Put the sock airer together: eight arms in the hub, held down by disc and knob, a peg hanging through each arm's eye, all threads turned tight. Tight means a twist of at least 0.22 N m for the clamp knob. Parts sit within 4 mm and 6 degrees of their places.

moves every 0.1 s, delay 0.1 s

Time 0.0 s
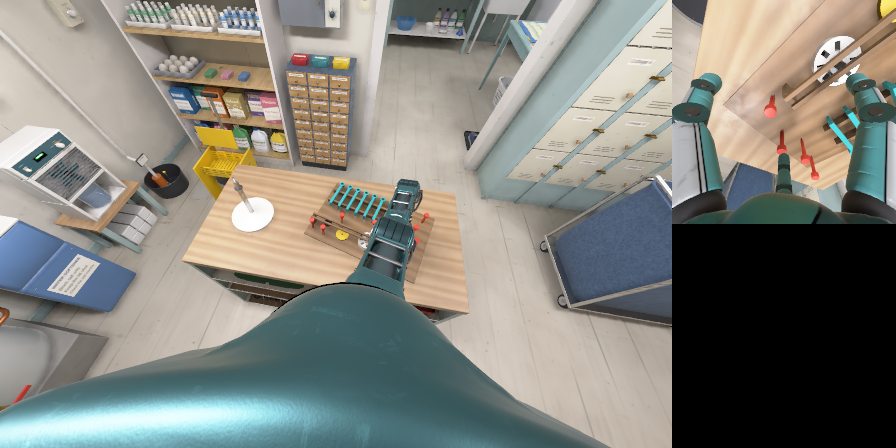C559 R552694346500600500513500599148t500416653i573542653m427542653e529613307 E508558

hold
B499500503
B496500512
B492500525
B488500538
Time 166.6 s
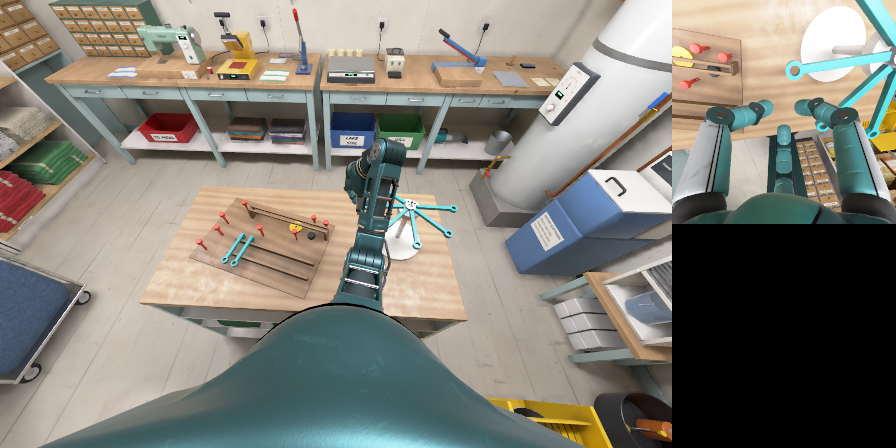C556 R513641369508600503580496440030t500477652i520512653m480512652e512623304 E503555

R457498511500491501500
R471499507
R483500505501498500500
R493500502
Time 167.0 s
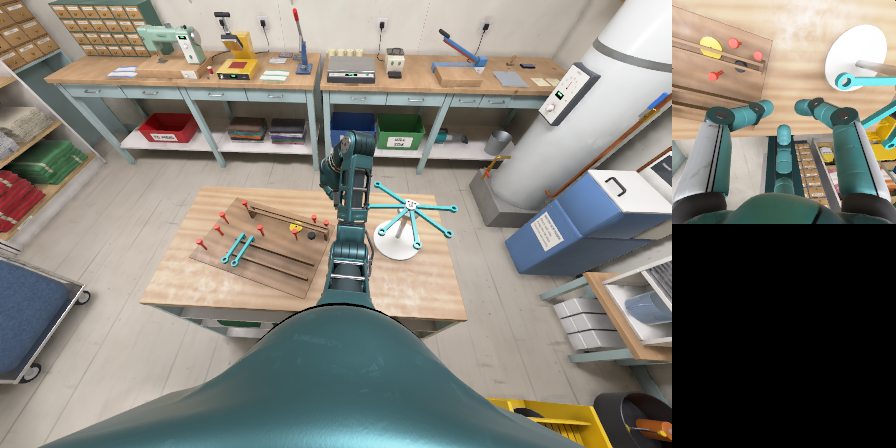C556 R499641372507600504585496447030t500477652i520512653m480512652e505621307 E503555

hold
hold
hold
hold
B500500496
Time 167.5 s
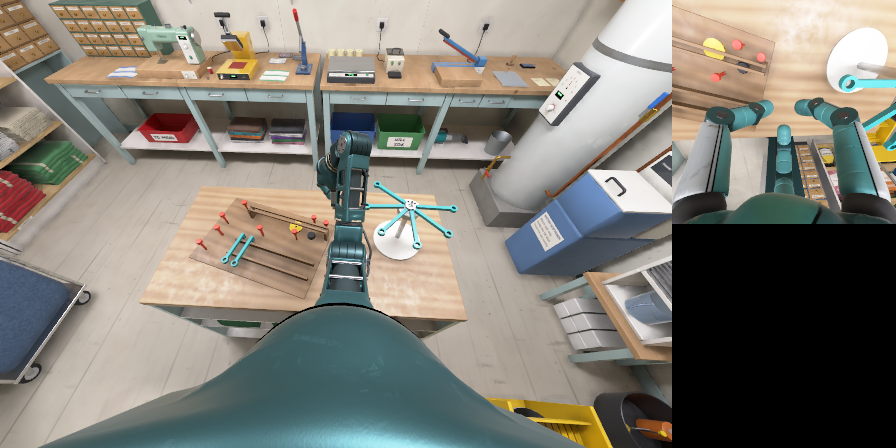C556 R498641372507600504585496447030t500477652i520512653m480512652e505621307 E503555

B500500489
B500500480
R501500500 B500500472
B500500464
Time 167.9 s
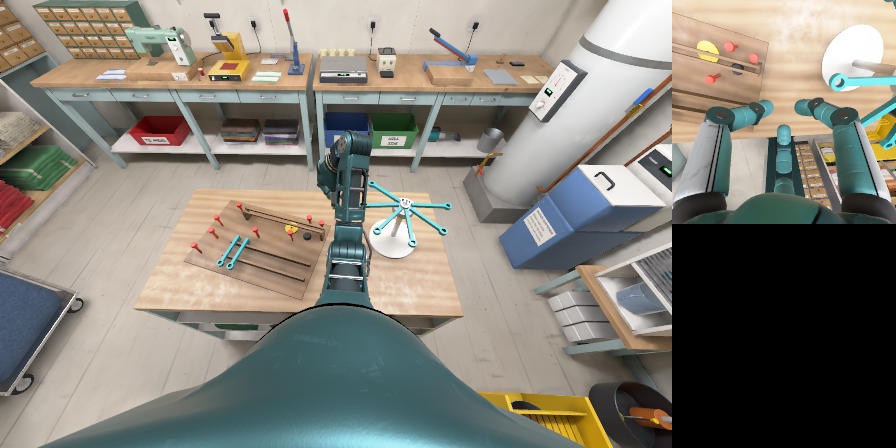C556 R499641372507600504585496447030t500477652i520512653m480512652e505621307 E503555

R501500500 B500500457
R501500500 B500500450
B500500443
R501500500 B500500437
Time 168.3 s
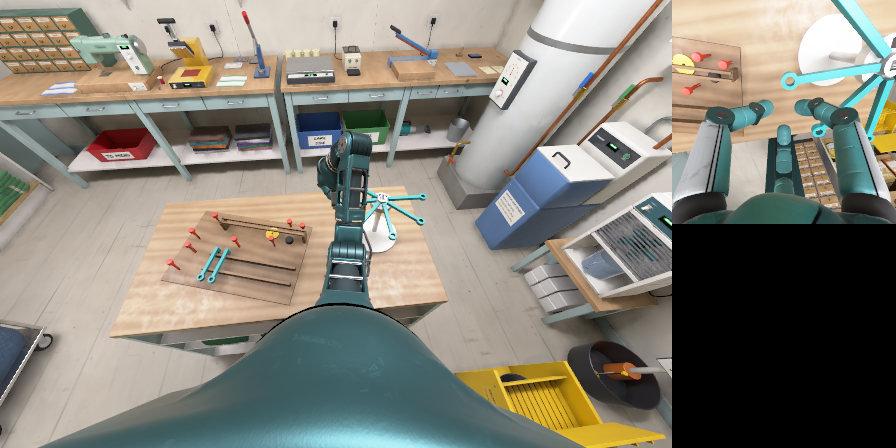C556 R499641372507600504585496447030t500477652i520512653m480512652e505621307 E503555

R501499500500501500500 B500500432
B500500428
B500500424
B500500421
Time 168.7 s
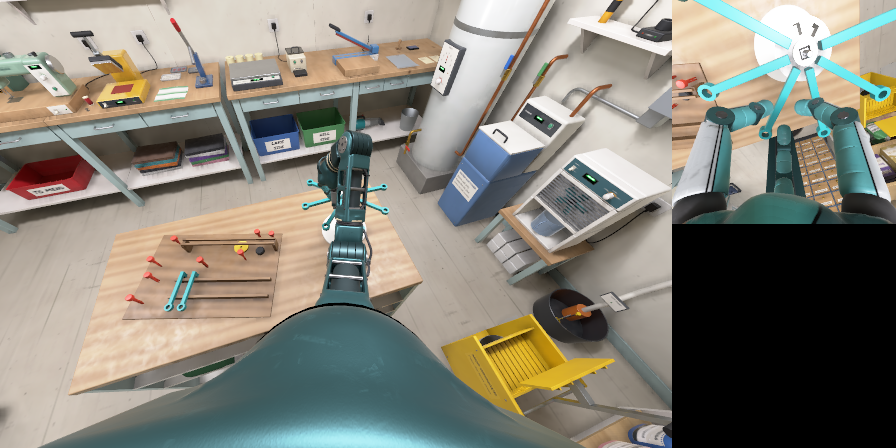C556 R499641372507600504584496446030t500477652i520512653m480512652e503621307 E503555

B500500418
R501500500 B500500416
B500500415
B500500415
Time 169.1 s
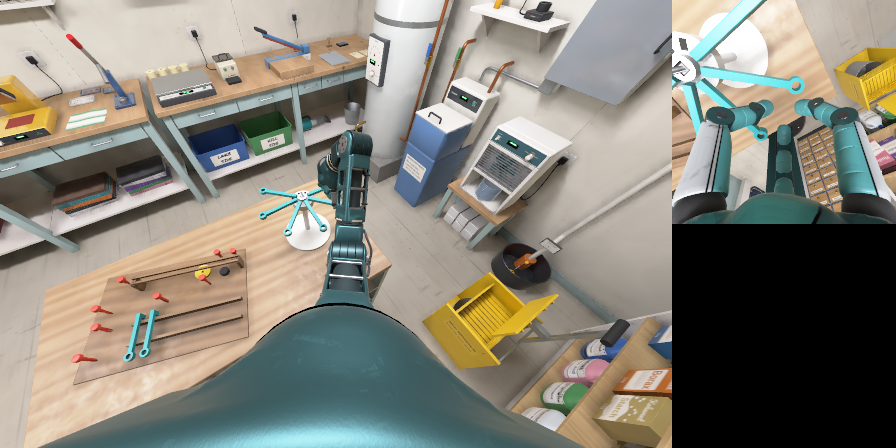C556 R499641372507600504584496446030t500477652i520512653m480512652e505621307 E503555

R500500499 B500500416
B500500417
B500500420
B500500423
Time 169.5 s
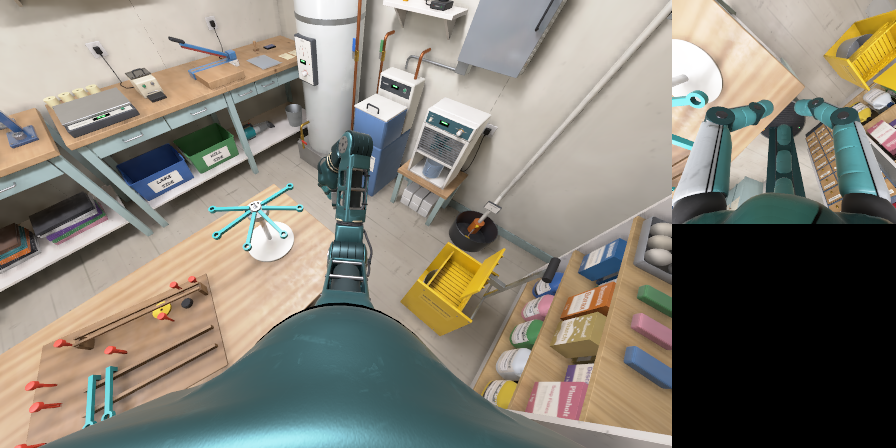C556 R499641372507600504584496446030t500477652i520512653m480512652e505621307 E503555

B500500427
R499500500 B500500431
B500500436
B500500443
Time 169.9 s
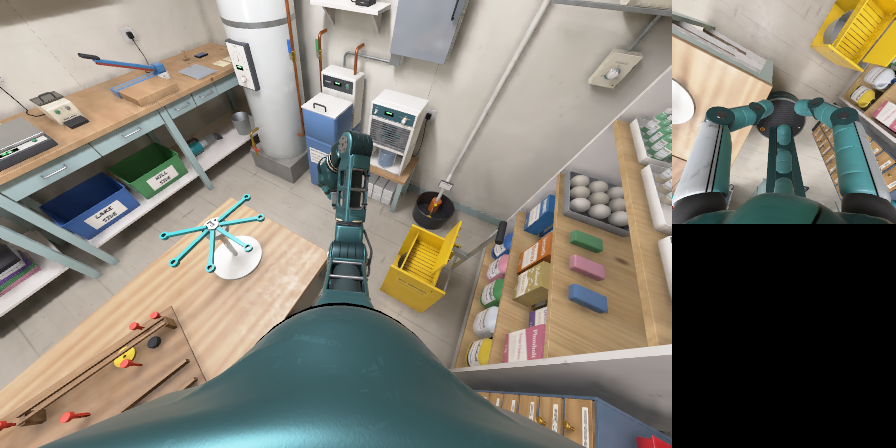C556 R499641372507600504584496446030t500477652i520512653m480512652e505621307 E503555

B500500450
R499500500 B500500457
B500500464
B500500471
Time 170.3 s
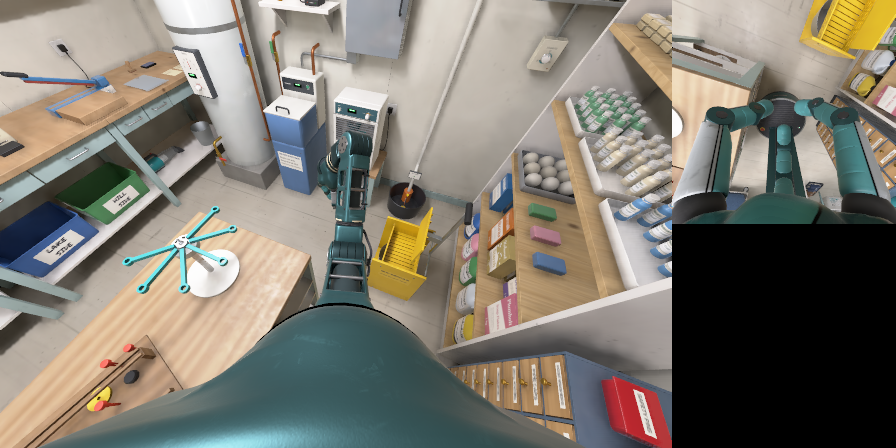C556 R499641372507600504584496446030t500477652i520512653m480512652e505621307 E503555

R499500500 B500500479
B500500487
R498500500500499500500
B495500501
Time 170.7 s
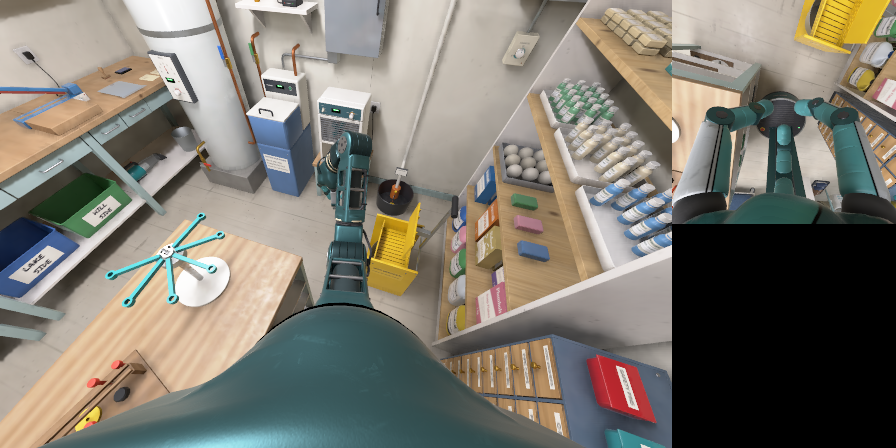C556 R498641372507600504585496447030t500477652i520512653m480512652e505621307 E503555

B485500506
B475500510
B466500514
B457499517
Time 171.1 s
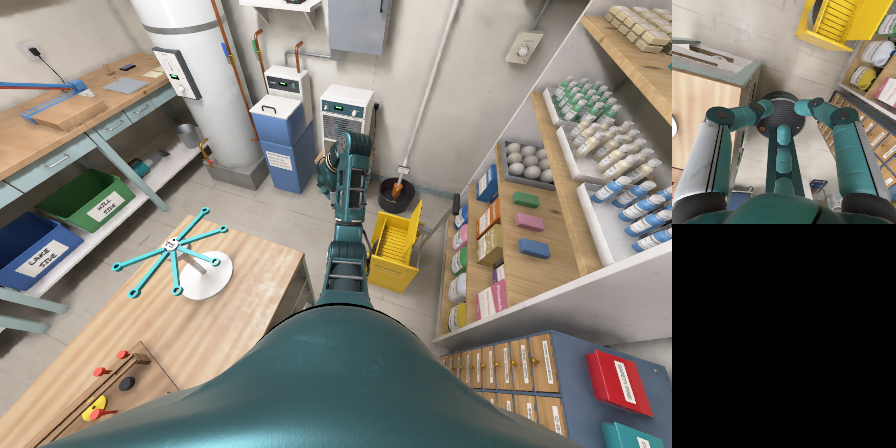C556 R498641372507600504585496447030t500477652i520512653m480512652e505621306 E503555

R500498497 B448499520
B443499520
B438499522
R500499499 B434499524
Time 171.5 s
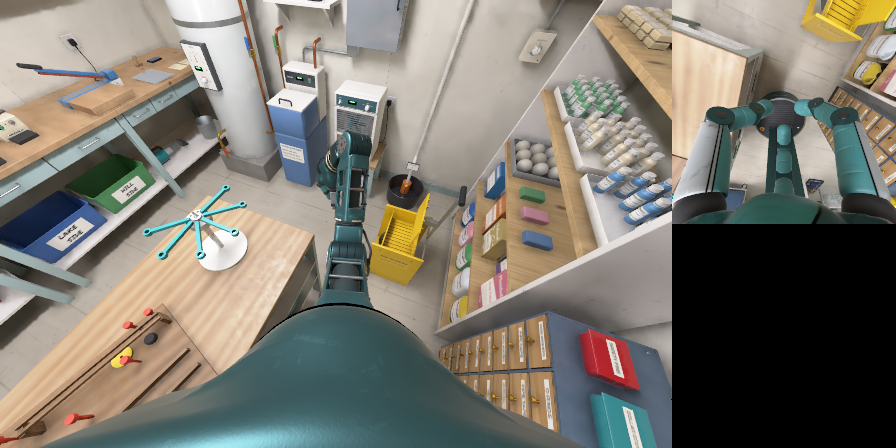C556 R498641372507600504585496447030t500477652i520512653m480512652e506621310 E503555

B431499525
B430498525
B430498526
B433498524
